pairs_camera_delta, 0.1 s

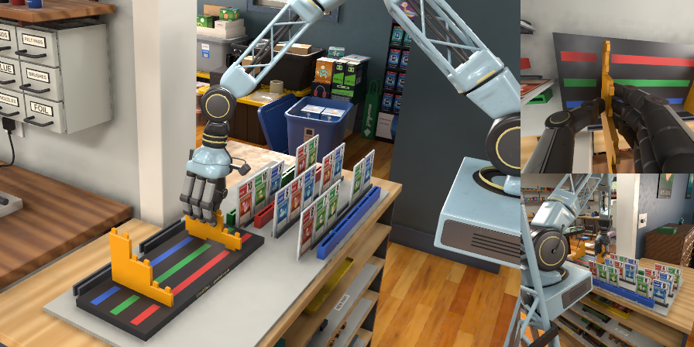R -134 99 1346, -13 95 27, -50 17 -85, 2, tips 0 -14 175, 30 11 178, 0 11 177, -30 11 178. Base. Camera 743, 5 -91 -40

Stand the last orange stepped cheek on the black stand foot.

position x=+0 y=+5 z=+2 grip=-2 thumb thumb_x=+0 thumb_y=+29 thumb_z=-16 index index_x=+0 index_y=-15 index_z=-7 middle middle_x=+0 middle_y=-14 middle_z=-6 ring ring_x=+0 ring_y=-15 ring_z=-7 | base forward=+0 left=+0 turn_left=+0.0
